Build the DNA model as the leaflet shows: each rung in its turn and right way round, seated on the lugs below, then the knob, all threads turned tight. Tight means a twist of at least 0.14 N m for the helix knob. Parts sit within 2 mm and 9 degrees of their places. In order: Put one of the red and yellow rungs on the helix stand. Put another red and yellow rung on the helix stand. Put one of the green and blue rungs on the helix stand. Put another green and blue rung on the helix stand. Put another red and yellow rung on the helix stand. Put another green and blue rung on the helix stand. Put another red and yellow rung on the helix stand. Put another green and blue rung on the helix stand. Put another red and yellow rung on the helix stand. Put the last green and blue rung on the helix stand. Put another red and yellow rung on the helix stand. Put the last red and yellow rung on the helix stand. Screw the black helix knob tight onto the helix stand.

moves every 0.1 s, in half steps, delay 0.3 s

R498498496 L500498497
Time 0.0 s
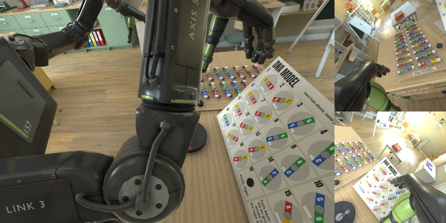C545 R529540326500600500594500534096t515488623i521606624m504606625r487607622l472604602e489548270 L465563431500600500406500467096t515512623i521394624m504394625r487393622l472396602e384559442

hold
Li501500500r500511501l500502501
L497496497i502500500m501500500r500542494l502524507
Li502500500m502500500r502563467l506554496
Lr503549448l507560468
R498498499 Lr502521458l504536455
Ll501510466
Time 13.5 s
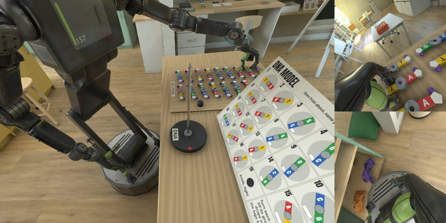C545 R419689355554548570513577437096t515488623i521606624m504606625r487607622l472604602e346587350 L604620447500600491400500498030t515476624i524431625m507431626r490460566l479461560e508560475

L498498499500500500500t500489500m500508500
Lt500496500m500506500
Lt500498499m500503499
Lt501489496i499506498m499506497r500500498l500500498
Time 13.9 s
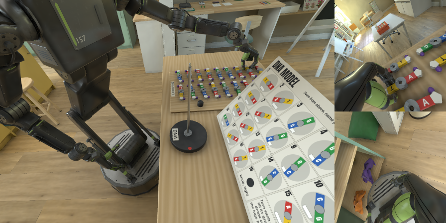C545 R419689354554548570513577437096t515488623i521606624m504606625r487607622l472604602e346587350 L604620448501600491400500497013t515468625i524440626m507440626r490460566l479461560e508560476

Lt502481493i498509496m499509495r500500497
Lt502479492i498510495m499509495r500500497l501500497
L498494499t502479493i498511496m499510496r500500497
L498480499r500500497l501500497
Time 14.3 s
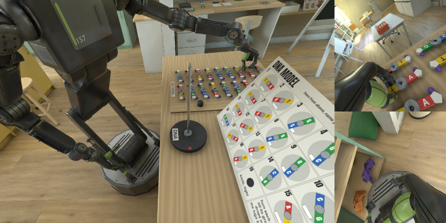C545 R419689354554548570513577437096t515488623i521606624m504606625r487607622l472604602e346587350 L604620447501600491400500497011t515468624i524441626m506441625r490460565l479461559e508560476

L497462497r500500497
L492438491r500500497l500500498
L483420480r500499497l500500498
L466420460
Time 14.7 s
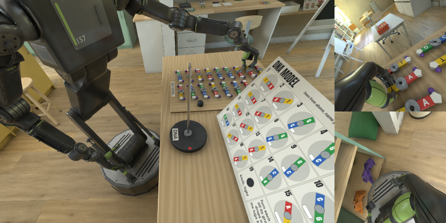C545 R419689354554548570513577437096t515488623i521606624m504606625r487607622l472604602e346587350 L604618447500600491400500497010t515467624i524441625m506441625r490460561l479461555e508560476

L449430442r500499498l500499498
L442436433
L440438429
L441438427r499499499l500499499
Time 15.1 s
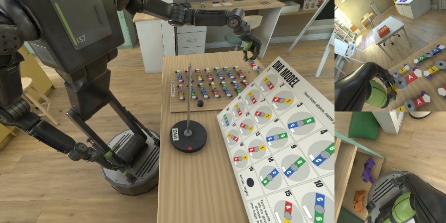C545 R419689355554548570513577437096t515488623i521606624m504606625r487607622l472604602e346587350 L599602441501600491400501497010t515467624i524441625m506442625r490459558l479460553e507556482

L441438427
L441440427e513494485
L440440426r500498499l500499499e517494478
L440438426
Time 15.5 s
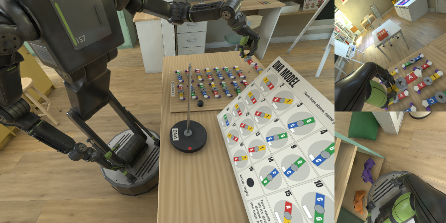C545 R419689354554548570513577437096t515488623i521606624m504606625r487607622l472604602e346587350 L586589427501600491400501497010t515467624i524441625m506442625r490459557l478459552e506555484

L440440426
L440440426
L441438427
L440438429
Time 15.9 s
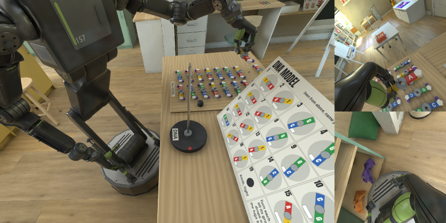C545 R419689354554548570513577437096t515488623i521606624m504606625r487607622l472604602e346586350 L573577412501600491400501497010t515467624i524441625m506442625r490457556l478458551e510554479

L438440428e531486434
L438438428499502502500e534466437
L440438429e536442444
L440438429e536422447
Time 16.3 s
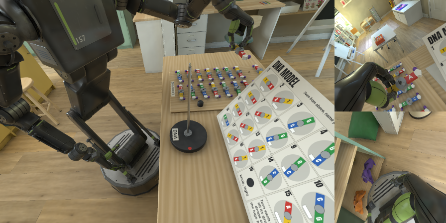C545 R419689354554548570513577437096t515488623i521606624m504606625r487607622l472604602e346587350 L560564397501600491400501497010t515467624i524441625m506442625r490457556l478458551e515554467

L440438429e533402450
L440440429e527392451
L440442429e518394446
L437450426e507408437
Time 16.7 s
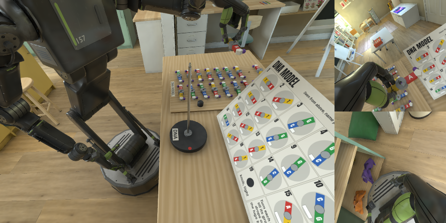C545 R419689354554548570513577437096t515488623i521606624m504606625r487607622l472604602e346587350 L547551382501600491400501498010t515467624i524441625m506442625r490457556l478458551e523542454

L435460425e498418429
L437472426e491422434
L439484430e484428436
L440492435e477428438
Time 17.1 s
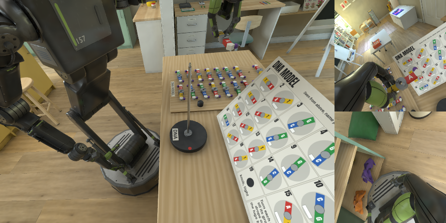C545 R419689354554548570513577437096t515488623i521606624m504606625r487607622l472604602e346587350 L534540367501600491400500497010t515467624i524441625m506442625r490457556l478458551e527521442

L443500437e473434439
L454504446e474448448
L466504460e478464462
L480502480e487482481
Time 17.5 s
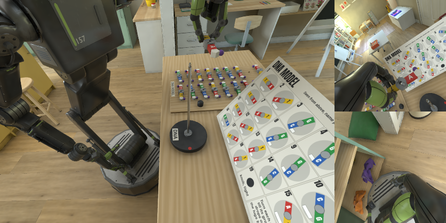C545 R419689354554548570513577437096t515488623i521606624m504606625r487607622l472604602e346587349 L521538352501600491400500497010t515467624i524441625m506442625r490457556l478458551e523504427

hold
hold
hold
hold
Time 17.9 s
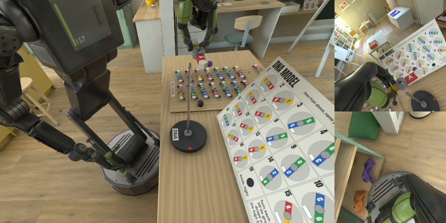C545 R419689354554547570513577437096t515488623i521606624m504606625r487607622l472604602e346587349 L514539344500600491400500497010t515467624i524441625m506442625r490457556l478458551e518496419

hold
L500498503
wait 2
L500500503
hold
Lt501480493
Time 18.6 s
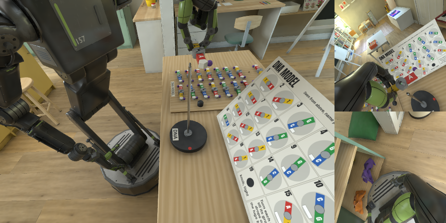C545 R419689354554547570513577437096t515488623i521606624m504606625r487607622l472604602e346587350 L514539345500600491400500498010t515467624i524441625m506442625r490457556l478458551e519496419

L497498503
L495500503500502500500e497490503
L492502503e496484505
L492504503500502500500e494484500
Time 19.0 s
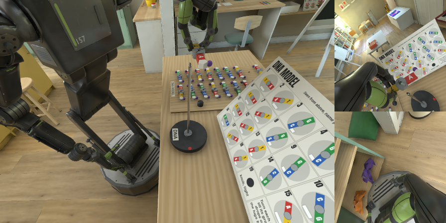C545 R419689354554547570513577437096t515488623i521606624m504606625r487607622l472604602e346587349 L515539345500600491400500498010t514467624i524441625m506441625r490457556l478458551e519496419

L490504502e496486502
L490504502500502500500e496486502
L490502502499504502500e495486503
L492504503e495486503
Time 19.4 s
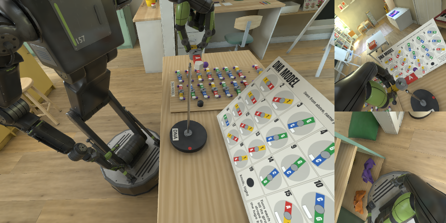C545 R419689354554547570513577437096t515488623i521606624m504606625r487607622l472604602e346587349 L513540345500600491400500499010t514467624i524441625m506441625r490457556l478458551e518494419

L493504505e496490502
L493504502
L493508502
L496510502
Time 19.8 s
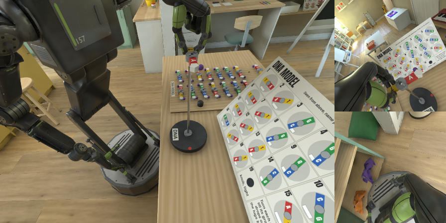C545 R419689354554547570513577437096t515488623i521606624m504606625r487607622l472604602e346587349 L511541345499600491400499501010t514467624i524441625m506441625r490457556l478458551e517490420

L499510502
L500508503
L500506503
L500506503
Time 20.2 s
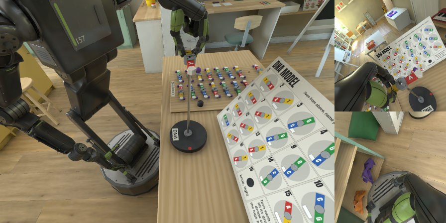C545 R419689354554547570513577437096t515488623i521606624m504606625r487607622l472604602e346587349 L510543345499600491400499501010t514467624i524441625m506441625r490457556l478458551e517491420

L500504503
L499502504
L500502503
L502502501
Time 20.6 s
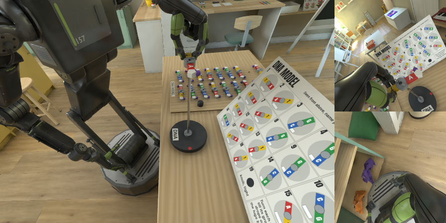C545 R419689354554547570513577437096t515488623i521606624m504606625r487607622l472604602e346587349 L510545345499600491400499501010t514467624i524441625m506441625r490457556l478458551e517492419

L501502498
L501502498
L503502500
L503500503
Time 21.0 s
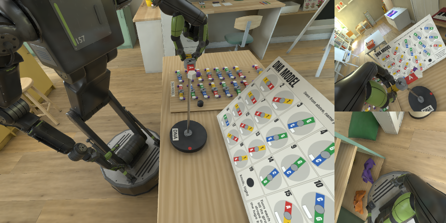C545 R419689354554547570513577437096t515488623i521606624m504606625r487607622l472604602e346587349 L510546345499600491400499501010t514467624i524441625m506441626r490457556l478458551e517492419

L500500506
L495502503
L492502503
L493502502
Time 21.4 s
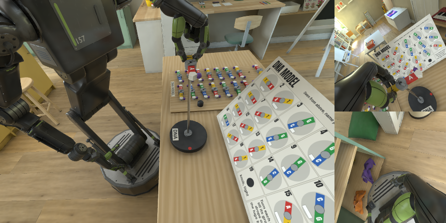C545 R419689354554547570513577437096t515488623i521606624m504606625r487607622l472604602e346587349 L511547345499600491400499501010t514467624i524441625m506441626r490457556l478458551e518493419

hold
L502502501i498512495m500510495
L504502501
L504502501
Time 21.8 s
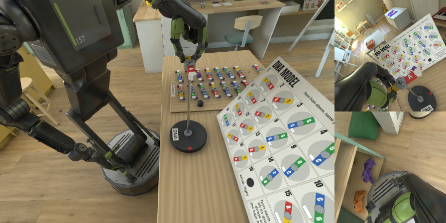C545 R419689354554547570513577437096t515488623i521606624m504606625r487607622l472604602e346587349 L510547345499600491400499501010t514467624i524441626m506442625r490457556l478458551e518493419

L502502501
L499504502
L496504502t503479492i498510496
hold
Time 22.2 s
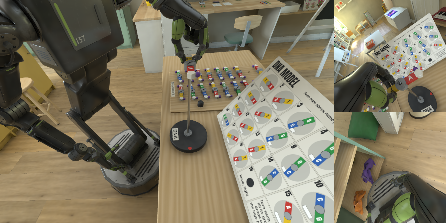C545 R419689354554547570513577437096t515488623i521606624m504606625r487607622l472604602e346587349 L510548345499600491400499501010t514467624i524442625m506441625r490457556l478458551e518493419

hold
hold
L500498500506500500500
L501494498511500502500
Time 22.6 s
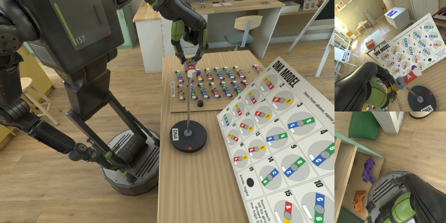C545 R419689354554547570513577437096t515488623i521606624m504606625r487607622l472604602e346587349 L510548345499600491400499501010t514467624i524442625m506441625r490457556l478458551e518494419

L500492497514498502500
L498488499513498501500
L500492500507498501500
L506498502
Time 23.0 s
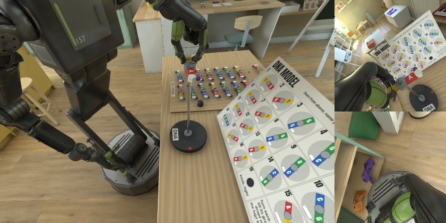C545 R419689354554547570513577437096t515488623i521606624m504606625r487607622l472604602e346587349 L510548345498600496400498500010t514467624i524442625m506442625r490457556l478458551e517493418

L507500504
L507500504500500500500
L506500502
L503500503
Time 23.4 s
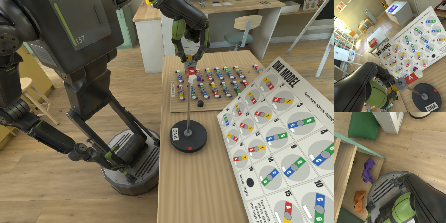C545 R419689354554547570513577437096t515488623i521606624m504606625r487607622l472604602e346587349 L511547345498600501400498499010t514467624i523442625m506441625r490457556l478458551e516492415

L497500503
L492500503t505479493i498510497
L489500504
L489500501
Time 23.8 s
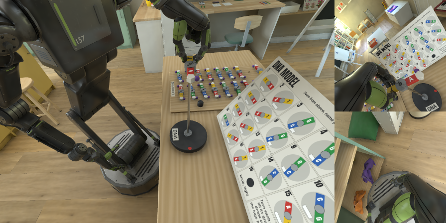C545 R419689354554547570513577437096t515488623i521606624m504606625r487607622l472604602e346587349 L511547345498600501400498499010t513467624i523442625m506441625r490457556l478458551e516493415

L492500501
hold
L499498502t501480493i498513495
L503498503
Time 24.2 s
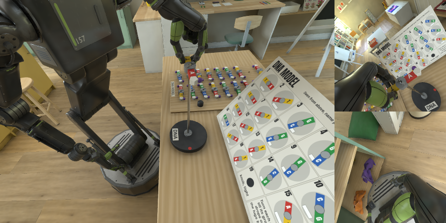C545 R419689354554547570513577437096t515488623i521606624m504606625r487607622l472604602e346587349 L509548345498600501400498499010t516467624i523440626m506442625r490457556l478458551e516493414

L509500502
L510500504
hold
L500498503
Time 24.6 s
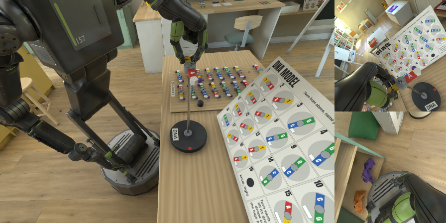C545 R419689354554547570513577437096t515488623i521606624m504606625r487607622l472604602e346587349 L510548345498600501400498499010t515467624i523441626m506442625r490457556l478458551e516493415

hold
L497500503
L497502503
L499504502
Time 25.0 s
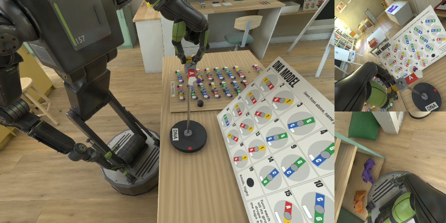C545 R419689354554547570513577437096t515488623i521606624m504606625r487607622l472604602e346587349 L510548345498600501400498499010t515467624i523442625m506442625r490457556l478458551e516493415

hold
hold
L500504503
L500528503e503510497
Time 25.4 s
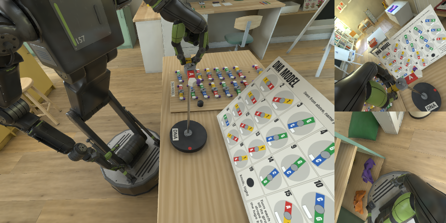C545 R419689354554547570513577437096t515488623i521606624m504606625r487607622l472604602e346587349 L510549345498600501400498499010t515467624i523442625m506442625r490457556l478458551e516493415

L500558503497502500500e507524495
L500580503e511536496
L502590504497502500500
L502592501496502499500
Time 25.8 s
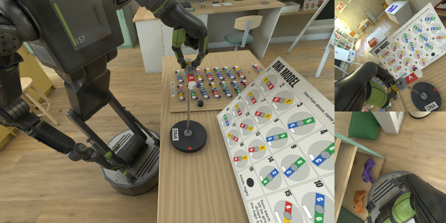C545 R419689354554547570513577437096t515488623i521606624m504606625r487607622l472604602e346587349 L510553345498600501400498499010t515467624i523442625m506442625r490457556l478458551e516494414

L500592503494502500500
L500592503494504500500
L502592504e505550494
L503592503496502499500e501546490
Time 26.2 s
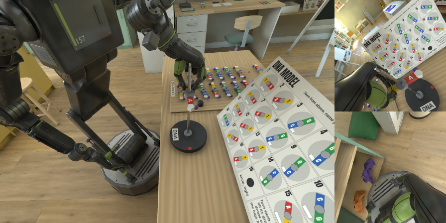C545 R419689354554547570513577437096t515488623i521606624m504606625r487607622l472604602e346587349 L510573345498600498400498501010t514467624i523442625m506442625r490457556l478458551e519504413

L502592501496502499500
L500592503494502500500
L500586503
L502574504497502500500
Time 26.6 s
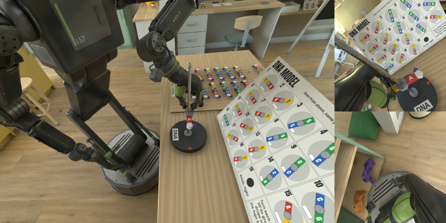C545 R419689354554548570513577437096t515488623i521606624m504606625r487607622l472604602e346587350 L511593345498600495400498503010t514467624i523442625m506442625r490457556l478458551e520515412

L500556503
L500534503497500500500e496536502
L499516502497496500500e498532506
L497506503498490499500
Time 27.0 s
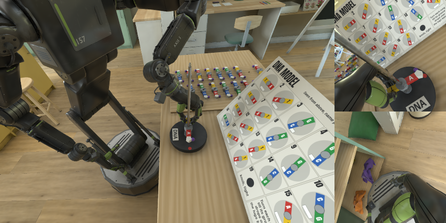C545 R419689354554548570513577437096t515488623i521606624m504606625r487607622l472604602e346587350 L510611345497600493400498505010t514467624i523442625m506442625r490457556l478458551e519528411

L497504503500488500500
L497502500500488500500
L499500502500492500500
L500498503500502500500
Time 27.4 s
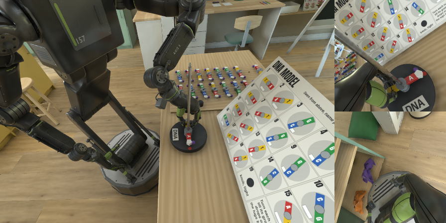C545 R419689354554547570513577437096t515488623i521606624m504606625r487607622l472604602e346587349 L510615345498600492400498499010t514467624i523442625m506442625r490457556l478458551e518534411

L503498503500510500500
hold
L500498503500504500500
hold
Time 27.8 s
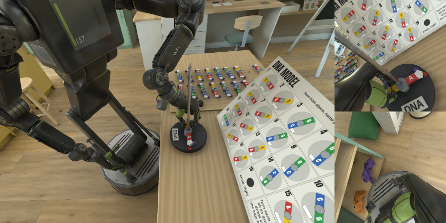C545 R419689354554547570513577437096t515488623i521606624m504606625r487607622l472604602e346587349 L510615345498600492400498498010t514467624i523442625m506442625r490457556l478458551e518535410

Lt503478492i498510496m500509496
Lt502483494i499508497m500507497
Lt501494498i500503499m500502499
Lt500501500i500499500m499499500
Lt500503500i500497500m499497500
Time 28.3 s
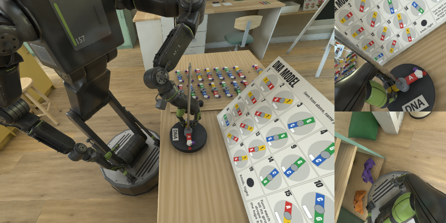C545 R419689354554547570513577437096t515488623i521606624m504606625r487607622l472604602e346587349 L510615345498600492400498501010t514467624i523442625m506442625r490457556l478458551e519534411

Lt500504500i500496500m500496500
Li500497500
Lt500501500i500497500m500497500r500502502l500501502
Lt500499500r500503504l500501503
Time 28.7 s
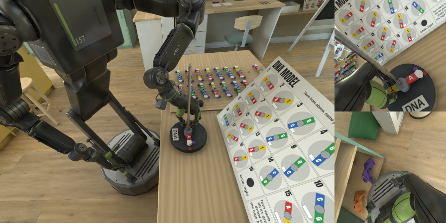C545 R419689354554547570513577437096t515488623i521606624m504606625r487607622l472604602e346587349 L510615345498600492400498501015t514470624i523440625m506440625r490457556l478458551e519534411

L502496501t500504500i500494500m500494500r500502507l501502506
L500478506l501501503
L499460510500502500500r500501503l501502503
L499458513500510500500t501501500r500500502l501501503
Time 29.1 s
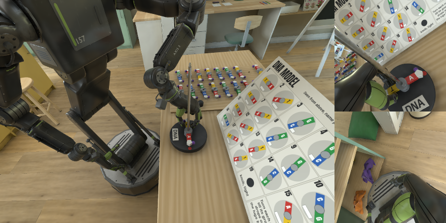C545 R419689354554547570513577437096t515488623i521606624m504606625r487607622l472604602e346587349 L510615345498600492400498501021t514472624i523436625m506435625r490459559l478459553e519534411

L500466518500522500500r500500502e515468529
L502470525498532499500r500500502l500500502e518464543
L501472530500536500500r500500502e519462551
L498472533500538500500r500500501l500500501
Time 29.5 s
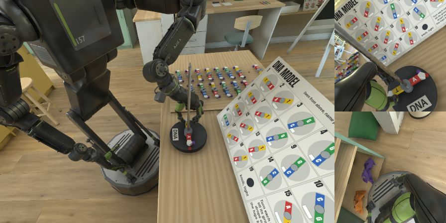C545 R419689354554547570513577437096t515488623i521606624m504606625r487607622l472604602e346587349 L510609347497600492400498504030t515476624i523431625m506431625r490460564l479461557e520531414

L501468533500538500500
L501468530500538500500
L499466526500538500500
L497468524500538500500e504466556
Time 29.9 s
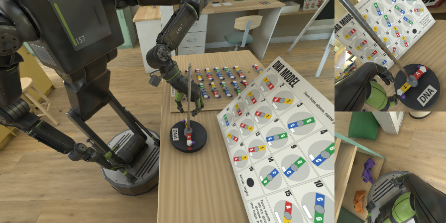C545 R419689354554547570513577437096t515488623i521606624m504606625r487607622l472604602e346587349 L510603353496600493404498529030t515476624i523431625m506431625r490460566l479461559e524523424

L498470520500538500500e502464555
L498470520500538500500e499466555
L498468520500538500500e497468556
L498468520500538500500e494468553
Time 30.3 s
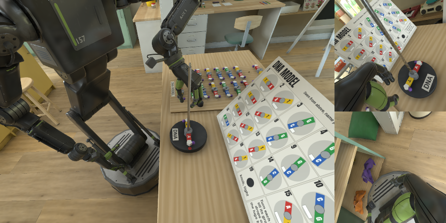C545 R419689354554548570513577437096t515488623i521606624m504606625r487607622l472604602e346587349 L510596358494600494417498555030t515476624i523431625m506431625r490460566l479461560e526516437

L498466517500538500500e492464549
L498464517499538502500e487462542
L498466520500538500500e486464541
L498470520500538500500e487480545
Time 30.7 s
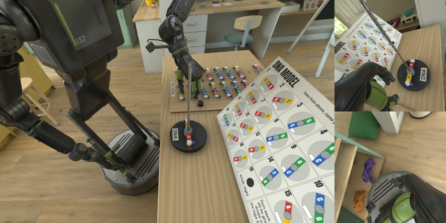C545 R419689354554548570513577437096t515488623i521606624m504606625r487607622l472604602e346587349 L510590363493600496436499577030t515476624i523431625m506431625r490460566l479461560e526509448

L497474519500538500500e489486540
L498478520500538500500e490496536
L500482518500538500500e492508536
L498488517500538500500e496522531
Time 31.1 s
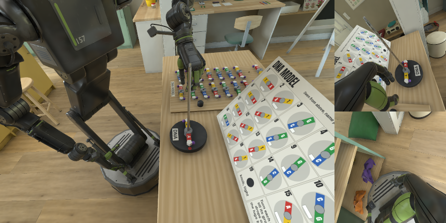C545 R419689354554548570513577437096t515488623i521606624m504606625r487607622l472604602e346587349 L509583367492600498460499592030t515476624i523431625m506431625r490460566l479461560e523502457

L497492519500538500500
L497496519500538500500
L498502517500540500500
L497506519501540498500
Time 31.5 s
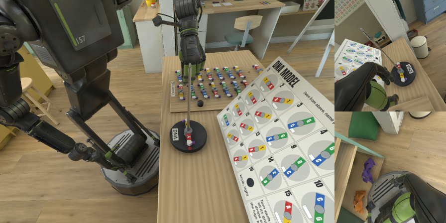C545 R419689354554547570513577437096t515488623i521606624m504606625r487607622l472604602e346586349 L509579371491600500490499600030t515476624i523431625m506431625r490460566l479461560e521504466

L497508519501538498500
L497512516500538500500
L497516516502538501500
L498522517502540501500
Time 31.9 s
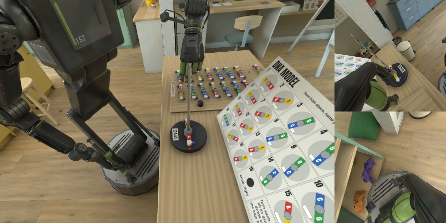C545 R419689354554548570513577437096t515488623i521606624m504606625r487607622l472604602e346587349 L509579375492600502515499599030t515476624i523431625m506431625r490460566l479461560e521507469

L498524517500540500500
L497528519500538500500
L497530516500538500500e506518484
L497532516500538500500
